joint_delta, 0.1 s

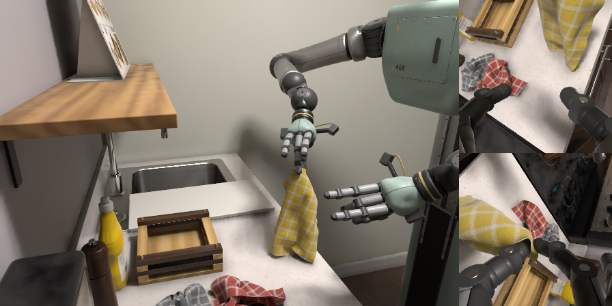R joints 67 46 -89 125 -28 -26 91, 476 42 1143, 37 71 -60, 43 45 78, 0, tips 0 -13 145, 23 78 145, 0 4 147, -23 78 145. L joints -27 43 12 136 -51 -22 102, 429 208 1093, 60 -52 -61, -80 -31 -51, 50, tips 0 35 145, 23 -99 132, 0 -33 147, -23 -99 132. Torso joints 938. Base. Camera 839 753 1465, -23 -91 -33, -97 25 -1

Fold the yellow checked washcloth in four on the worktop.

R485504496474512504478500t500530482i500500500m500459468r500500500 L523519483491484497494499t500499500i500496496m500500500r500496496 B500500500
